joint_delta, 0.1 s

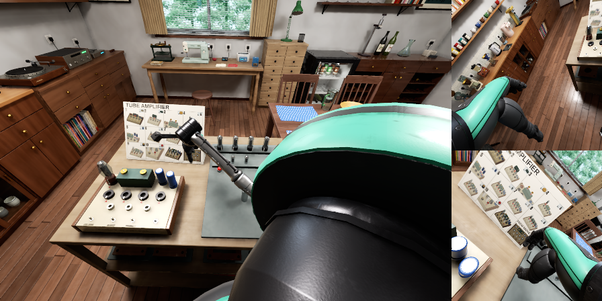R joints 13 21 1 102 -3 -85 40, 506 -379 174, 2 0 -100, 75 -66 2, 47, tips 15 16 124, 24 78 126, 6 78 125, -10 41 63, -21 39 59. L joints 10 62 46 127 78 -116 17, 311 413 494, 0 0 -100, -100 0 0, 96, tips 15 12 123, 21 -106 124, 4 -106 125, -13 -107 122, -28 -104 102. Torso joints 373. Base. Head -50 40. Camera 64 -66 659, 47 -58 -66, -77 -64 2

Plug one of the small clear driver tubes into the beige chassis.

R477535549460553561452499t500500500i500500500m500500500r500500501l500499501 B500500500
